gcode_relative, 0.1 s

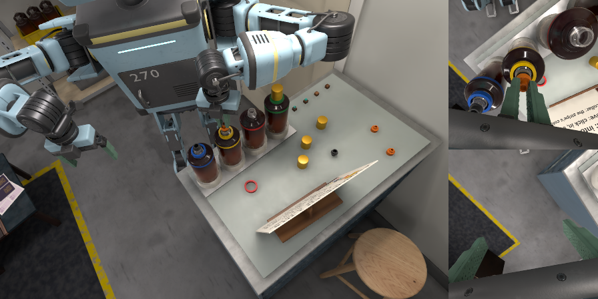R 379 -197 287, 0 0 -100, 0 100 0, 110. L 314 179 253, 0 -1 -100, 35 94 -1, 11. Base. Camera 811 207 910, -53 -5 -85, 13 98 -14

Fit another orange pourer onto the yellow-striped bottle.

T2 G91 G1 X-0.5 Y-0.2 Z-5.0 A0.0 B0.0 C0.0 S0.0
